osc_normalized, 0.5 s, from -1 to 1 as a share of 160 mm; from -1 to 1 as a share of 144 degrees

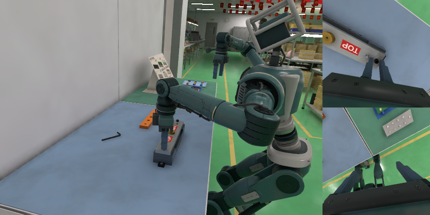R 317 -178 227, 0 0 -100, 0 -100 0, 110. L 298 480 74, 0 0 -100, -52 86 0, 19. Base. Camera -30 1109 458, 46 -83 -33, -86 -50 5

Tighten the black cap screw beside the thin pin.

[0.000, 0.000, 0.000, 0.000, 0.000, 0.000, -1.00, -0.001, 0.001, -0.001, 0.003, 0.000, 0.435, 0.66, 0.000, 0.000, 0.000]
